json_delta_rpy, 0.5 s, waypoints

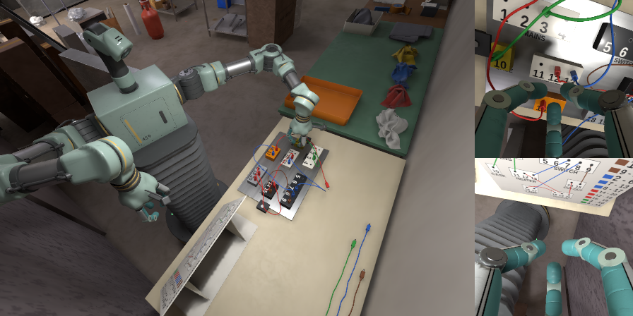R 437 -119 400, 0 0 -100, 0 -100 0, 23, tips 0 -19 146, 17 9 147, -17 10 147. L 398 517 167, 0 0 -100, 91 -41 0, 18, tips 0 17 146, 15 -9 146, -15 -8 146. Base. Camera 806 -26 947, -53 28 -80, 58 81 -10

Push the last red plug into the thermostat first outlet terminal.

{"right": {"position": {"x": 0.0, "y": -0.2, "z": 0.1}, "thumb": {"thumb_x": 0.0, "thumb_y": -0.1, "thumb_z": 0.0}, "index": {"index_x": 0.1, "index_y": 0.0, "index_z": 0.0}, "middle": {"middle_x": 0.3, "middle_y": -0.2, "middle_z": -0.2}}, "left": {"position": {"x": 119.0, "y": 19.6, "z": -16.8}, "rotation": {"roll": -8.6, "pitch": -18.2, "yaw": 1.8}, "grip": 0.14, "thumb": {"thumb_x": 0.0, "thumb_y": 1.0, "thumb_z": 0.4}, "index": {"index_x": 0.6, "index_y": -0.9, "index_z": 0.6}, "middle": {"middle_x": -1.2, "middle_y": -0.4, "middle_z": 0.8}}}
